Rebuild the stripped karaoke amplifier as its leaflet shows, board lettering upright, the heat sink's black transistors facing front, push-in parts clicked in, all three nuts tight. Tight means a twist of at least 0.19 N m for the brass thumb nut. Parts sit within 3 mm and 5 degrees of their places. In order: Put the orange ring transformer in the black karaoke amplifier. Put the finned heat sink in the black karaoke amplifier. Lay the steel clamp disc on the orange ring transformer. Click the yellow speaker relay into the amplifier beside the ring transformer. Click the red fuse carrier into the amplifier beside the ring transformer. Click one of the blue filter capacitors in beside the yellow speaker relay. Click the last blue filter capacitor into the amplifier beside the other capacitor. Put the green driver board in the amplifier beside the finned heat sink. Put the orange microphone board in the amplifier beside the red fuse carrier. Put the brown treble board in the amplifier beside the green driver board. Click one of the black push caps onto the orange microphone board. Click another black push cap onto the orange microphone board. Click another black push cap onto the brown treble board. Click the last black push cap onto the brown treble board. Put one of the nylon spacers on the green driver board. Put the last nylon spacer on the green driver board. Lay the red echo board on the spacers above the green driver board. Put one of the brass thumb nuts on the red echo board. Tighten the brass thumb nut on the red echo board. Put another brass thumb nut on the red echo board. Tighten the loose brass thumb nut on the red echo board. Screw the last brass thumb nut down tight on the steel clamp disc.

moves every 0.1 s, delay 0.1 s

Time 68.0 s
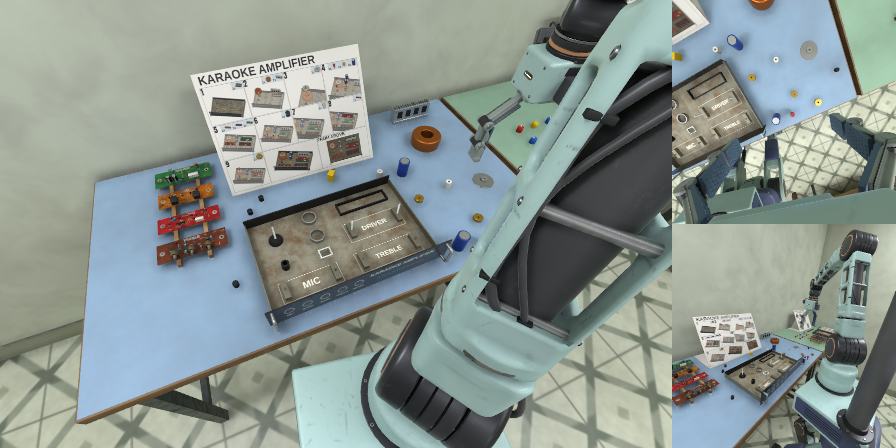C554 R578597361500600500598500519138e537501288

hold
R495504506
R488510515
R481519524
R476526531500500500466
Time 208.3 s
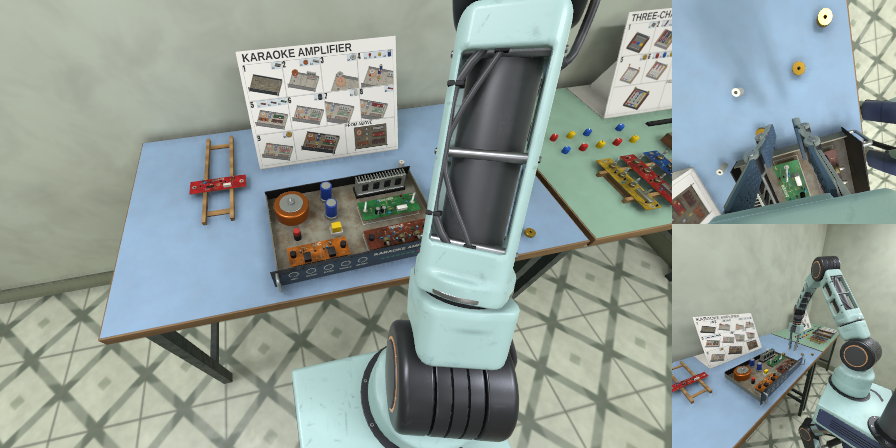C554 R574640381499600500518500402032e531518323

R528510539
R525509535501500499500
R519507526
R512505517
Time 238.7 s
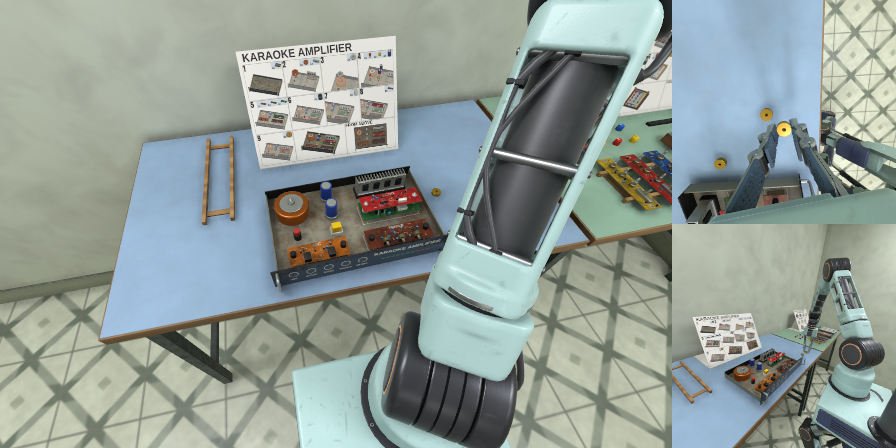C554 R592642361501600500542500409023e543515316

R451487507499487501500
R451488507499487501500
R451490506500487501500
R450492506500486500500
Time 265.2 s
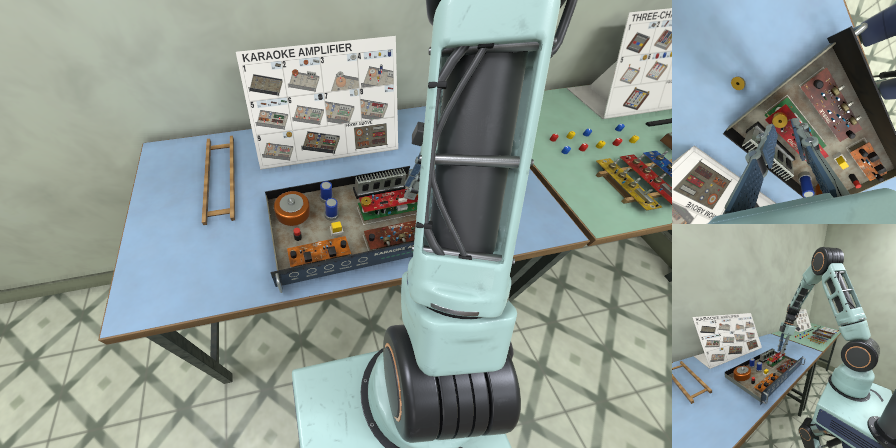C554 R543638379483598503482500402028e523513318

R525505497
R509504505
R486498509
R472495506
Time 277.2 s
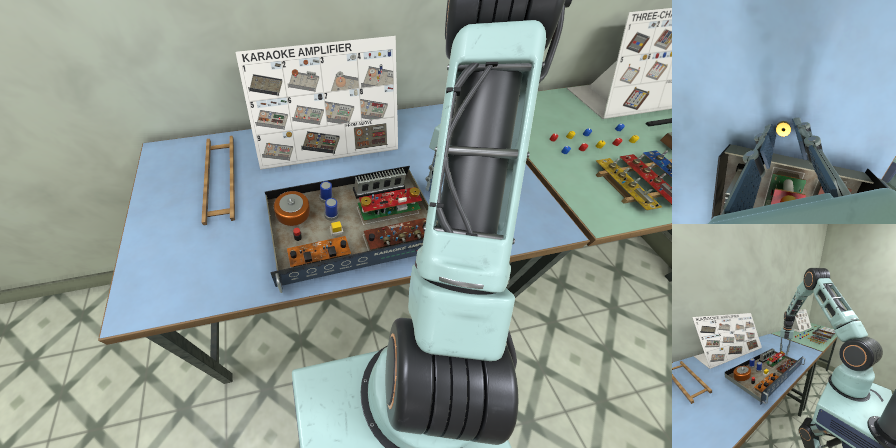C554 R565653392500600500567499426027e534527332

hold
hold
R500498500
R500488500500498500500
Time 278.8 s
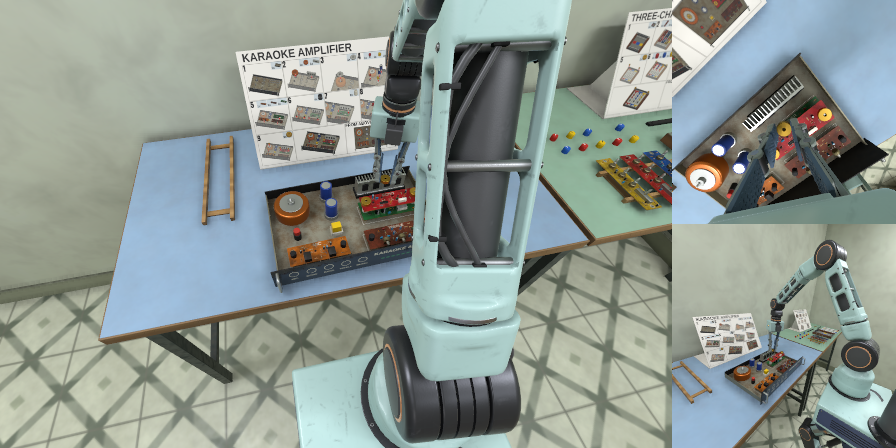C554 R524633384500600501598500482024e520511314

R454498491499483501500
R453498491499482501500
R452497491500482501500
R453497491500483500500
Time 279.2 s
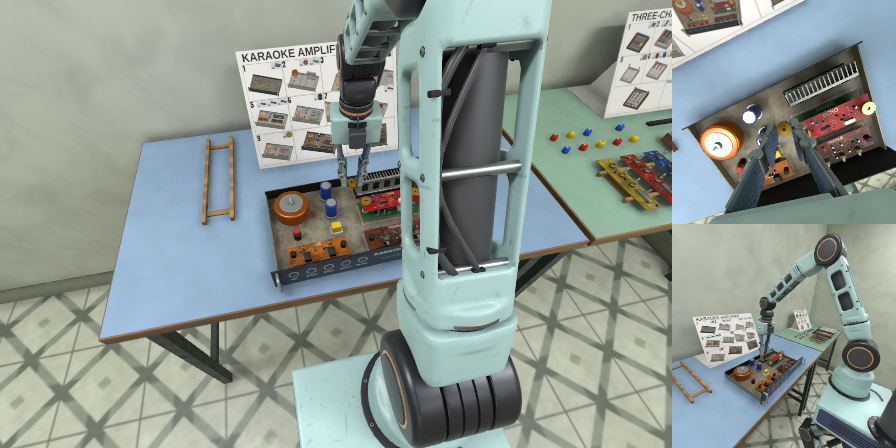C554 R504632380500600500600500508024e514510311

R454497491500483500500
R453498491500483501500
R454499491500483501500
R459501492500484500500
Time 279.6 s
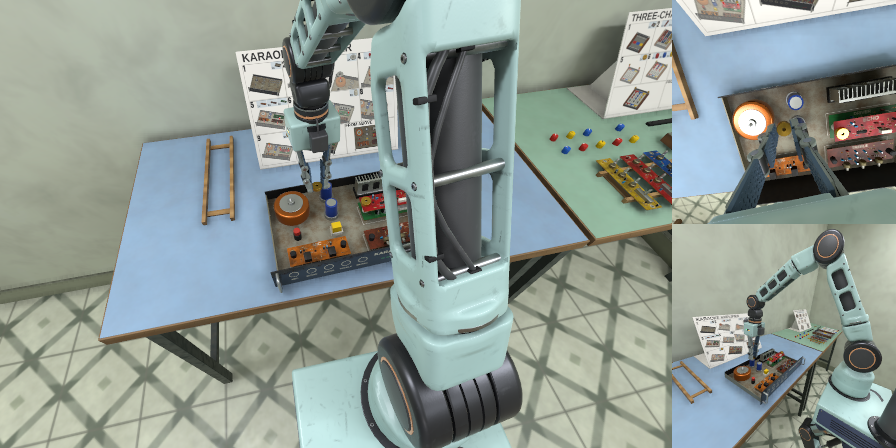C554 R483631377500600500594500534024e509510310

R464503493500487500500
R476505495500492501500
R487506498500496501500
R495504499
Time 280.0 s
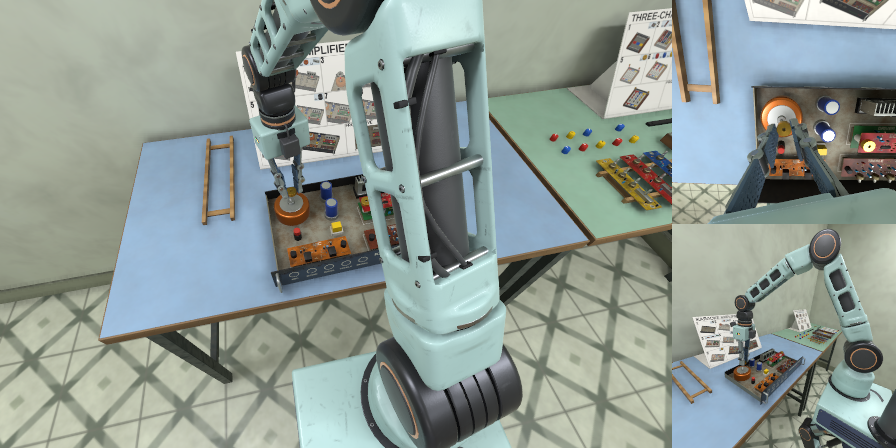C554 R470632374500600500587500549024e504511311

hold
hold
hold
hold
R500501501
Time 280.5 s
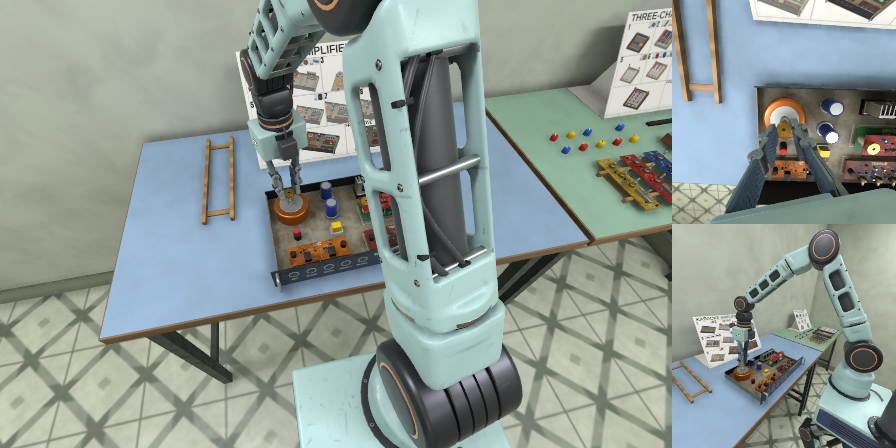C554 R469633374500600500587500549024e503512311

R500503501500500499500
R500504501
R500503500
R500503500
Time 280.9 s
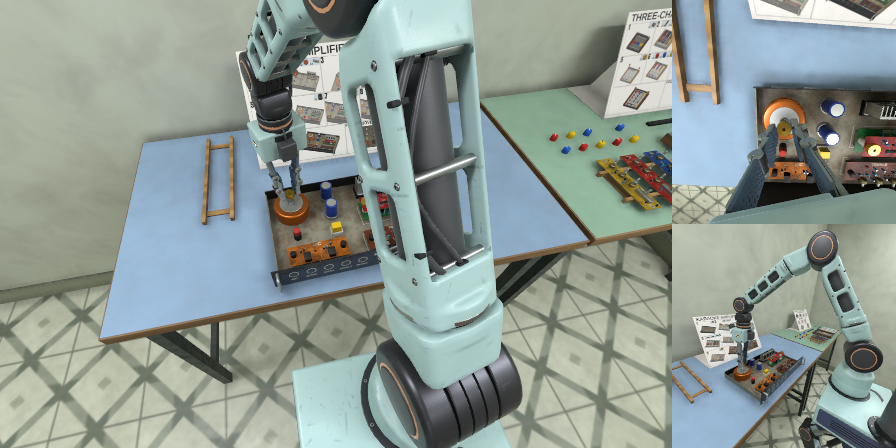C554 R469634374501600500587499550024e503512312

R500504500
R500504500
R500505500
R500506500
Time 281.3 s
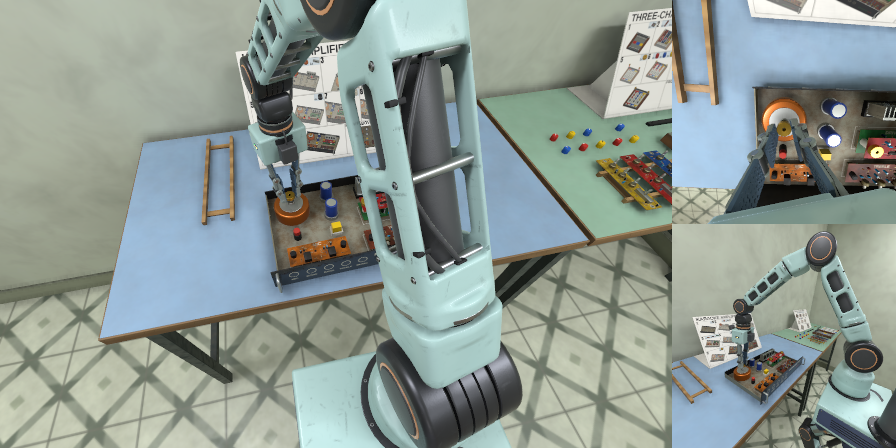C554 R469636374501600500587499549024e502513313

R500505500
R500502500
hold
hold
R500501500500517500500
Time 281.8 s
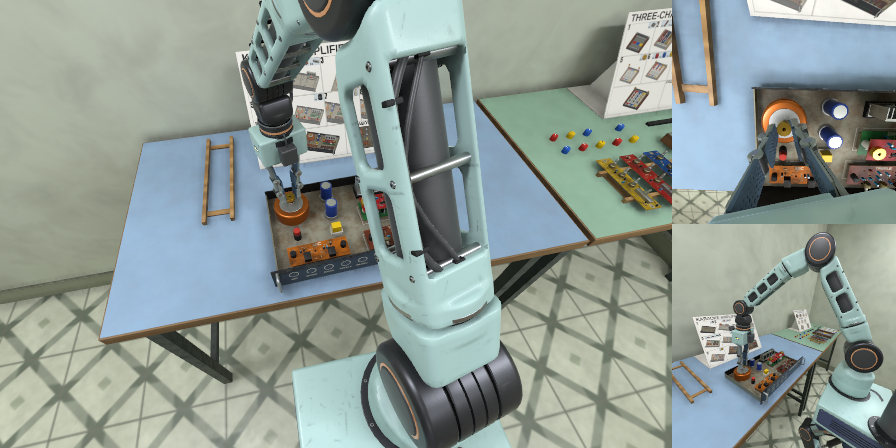C554 R469637375501600500587499549024e502513314

R500501500500535500500
R500501500500541500500
R500501500500539500510
R500501500500524500504
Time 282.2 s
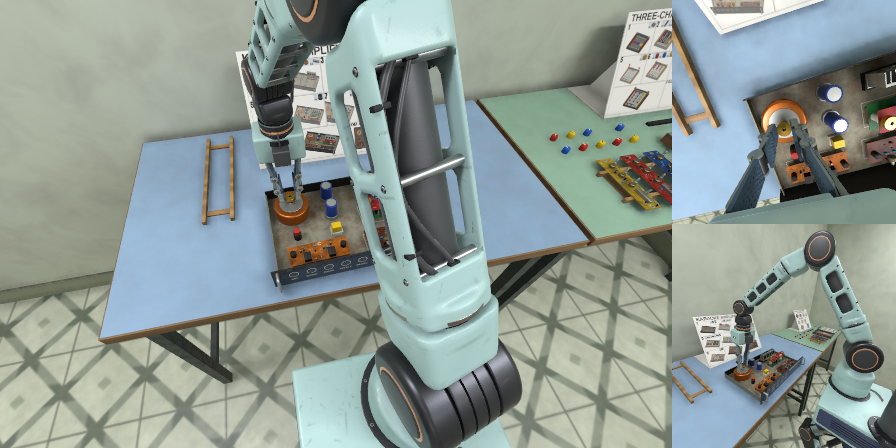C554 R469637375501600500599499511024e499513312

R501501501500508500500
R504500507
R506499514500500501500
R500499512
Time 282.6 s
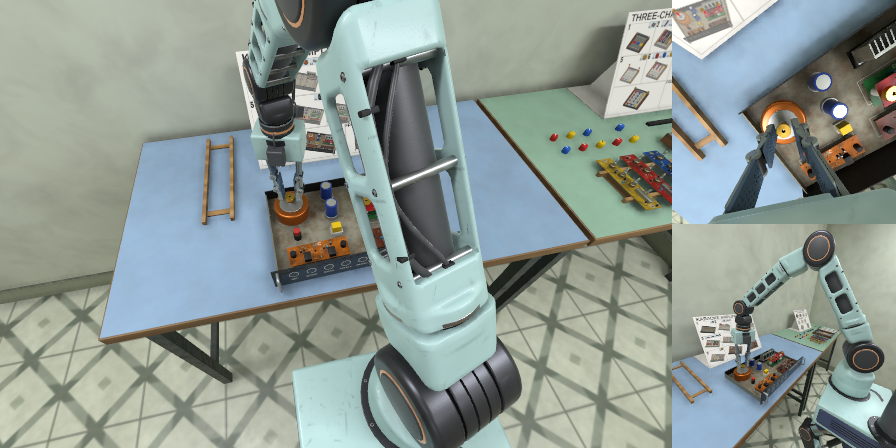C554 R470637376501600500599499489028e498514313

R494499503
R491500484
R495500471
R501500476
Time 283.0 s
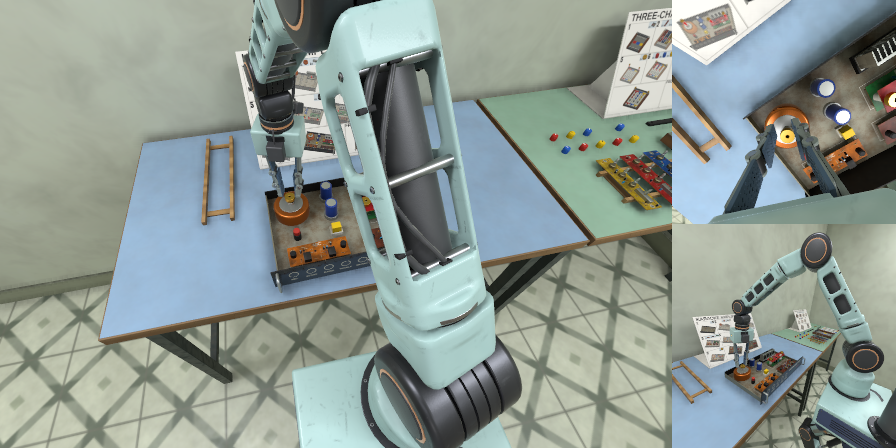C554 R469637376500600500599500489028e498514312

R507500492
R509500515
R505500529
R500500525
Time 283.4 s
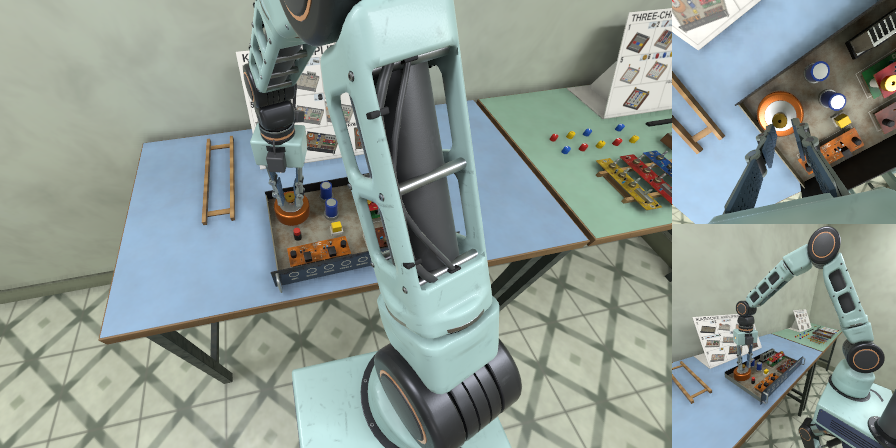C554 R470637373499600500599501490029e499512311

R494500508
R491500486
R495500472
R501500476
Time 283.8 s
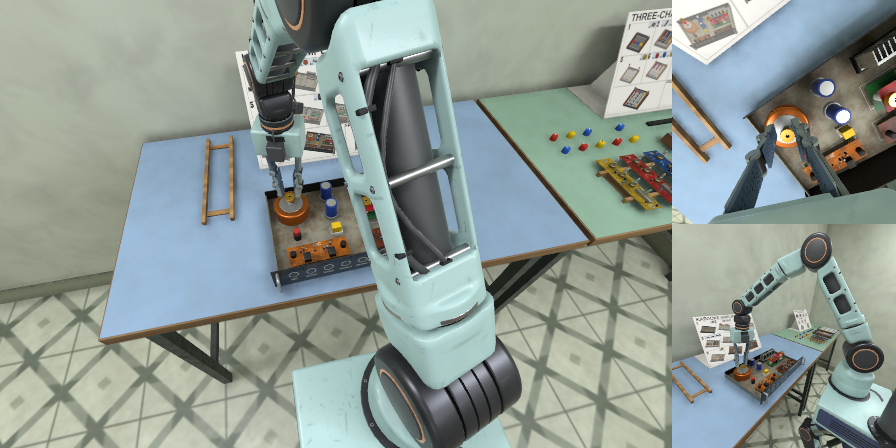C554 R468637376500600500599500489028e498514313

R507500491
R509500515
R505500529
R500500525
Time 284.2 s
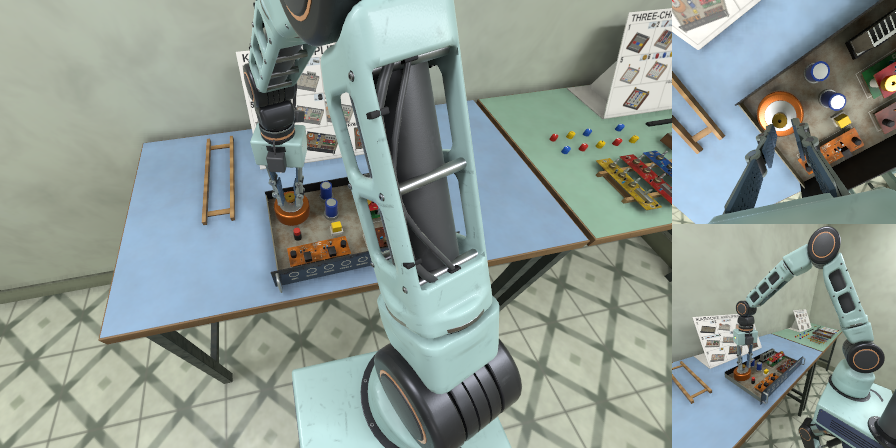C554 R470637373499600500599501490029e499512311

R494500508
R491500486
R495500471
R501500475
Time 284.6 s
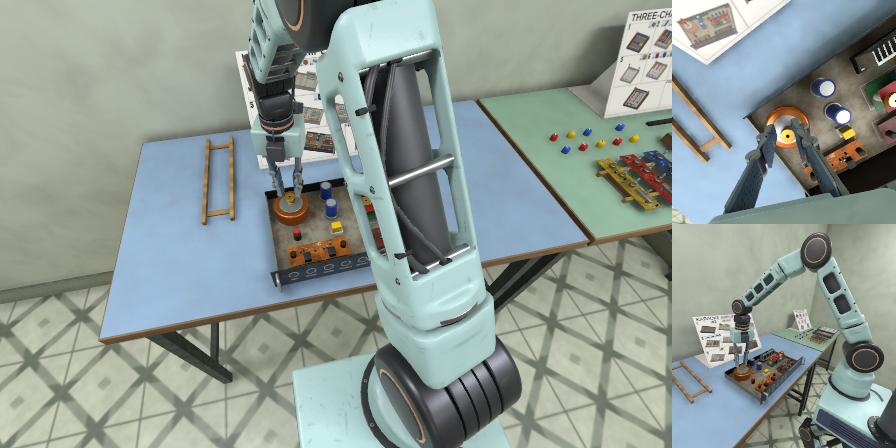C554 R468637376500600500599500489028e498514313

R507500492
R509500515
R506500529
R500500525500501499500
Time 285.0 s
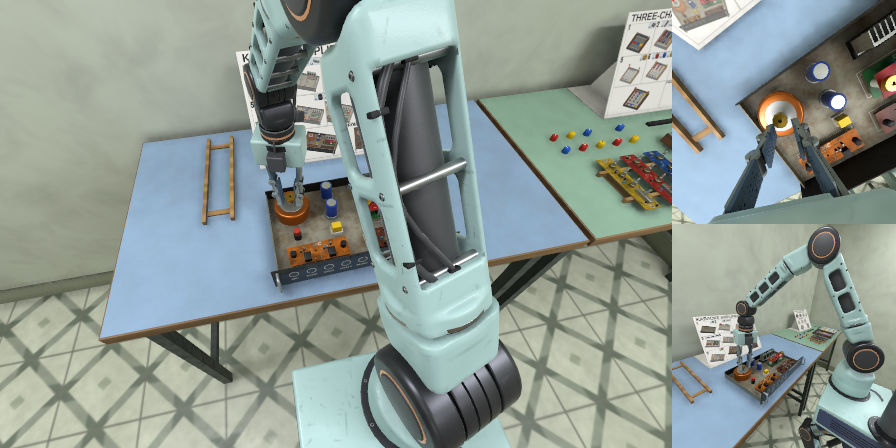C554 R470637372499600500599501490029e499512311

R494500509
R491500486
R495500471
R501500476
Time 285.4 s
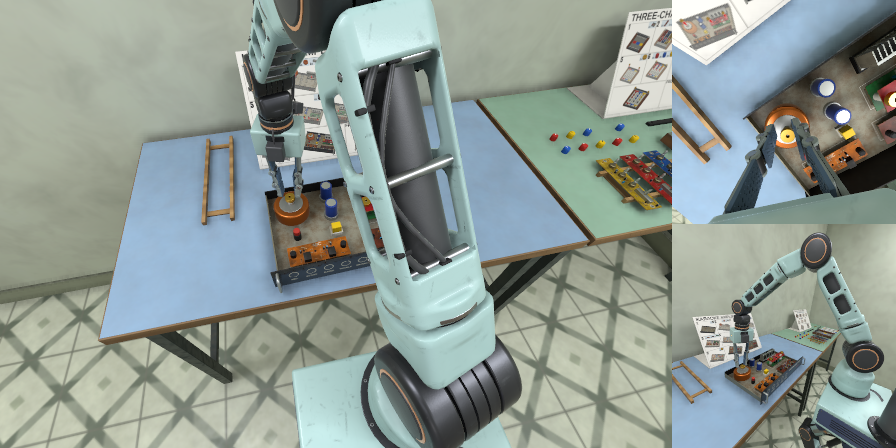C554 R468637376500600500599500489028e497514313

R507500492
R509500515
R505500529
R500500525
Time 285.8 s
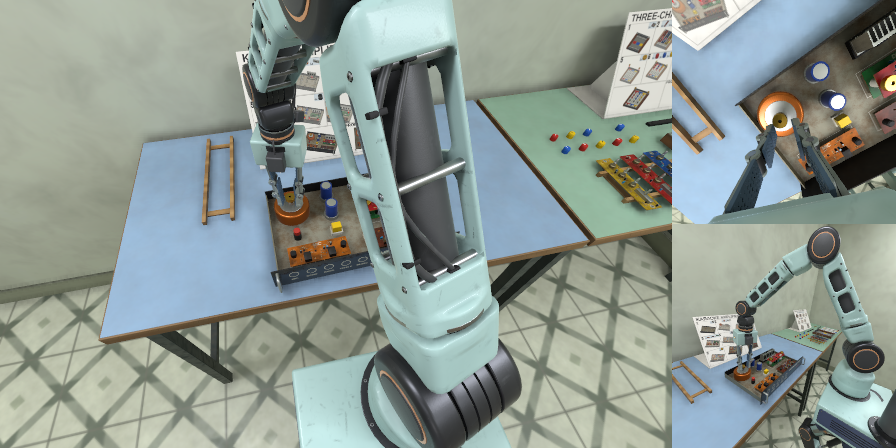C554 R470637373500600500599500489029e499512311

R494500508
R491500485
R495500471
R501500476
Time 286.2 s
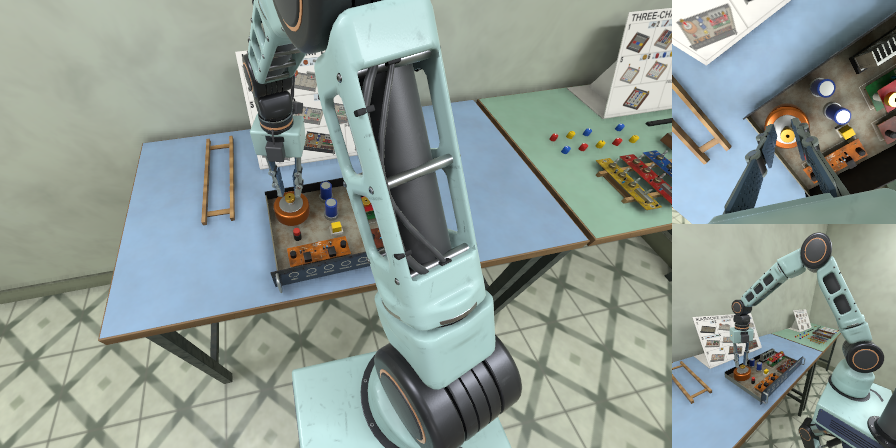C554 R468637376501600500599499489028e497514312

R507500492
R509500515
R505500529
R500500525
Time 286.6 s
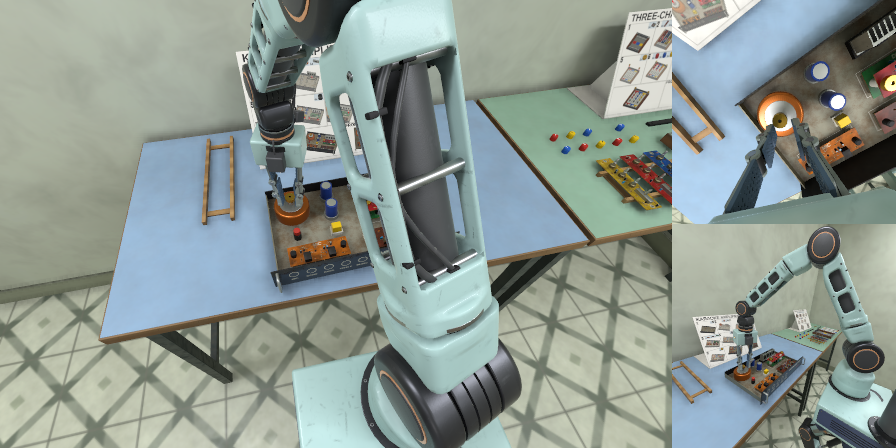C554 R470637373500600500599500489029e499512311

R494500508
R492500485
R495500471
R501500477
